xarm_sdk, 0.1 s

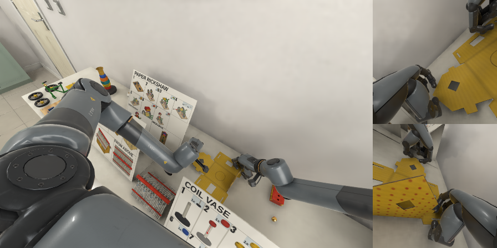R 525 -28 0, -3 2 -100, 64 77 0, 8, tips 17 29 107, 25 63 108, 6 44 75, -13 40 67. L 491 202 22, 5 21 -98, -100 0 -5, 10, tips 16 -27 108, 26 -65 110, 6 -44 75, -13 -40 66. Base. Head 29 49. Camera 116 38 708, 58 32 -75, 48 -88 0
right.set_servo_cartesian([524.8, -27.9, -0.3, -179.7, -2.3, 140.3])
right.set_gripper_position(72)
right.move_thumb(17.0, 28.7, 106.8)
right.move_index(25.4, 62.8, 108.1)
right.move_middle(5.6, 43.9, 75.1)
right.move_ring(-13.1, 40.2, 66.7)
left.set_servo_cartesian([491.1, 202.1, 22.3, -177.2, 12.3, -89.4])
left.set_gripper_position(92)
left.move_thumb(16.3, -27.3, 108.2)
left.move_index(25.5, -64.7, 109.7)
left.move_middle(5.6, -43.7, 74.7)
left.move_ring(-13.1, -40.4, 66.4)
base.move(0.0, 0.0, 0.0)
head.move(28.6, 48.7)

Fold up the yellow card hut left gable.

right.set_servo_cartesian([524.1, -28.6, -6.3, -179.5, -2.3, 140.2])
right.set_gripper_position(90)
right.move_thumb(16.6, 28.5, 107.9)
right.move_index(25.4, 66.3, 111.0)
right.move_middle(5.6, 43.9, 75.3)
right.move_ring(-13.1, 40.3, 67.2)
left.set_servo_cartesian([490.7, 192.3, 37.3, -177.4, 12.2, -89.7])
left.set_gripper_position(71)
left.move_thumb(17.8, -29.3, 107.2)
left.move_index(25.4, -64.5, 108.9)
left.move_middle(5.6, -43.8, 73.9)
left.move_ring(-13.2, -40.4, 66.5)
head.move(28.5, 48.7)
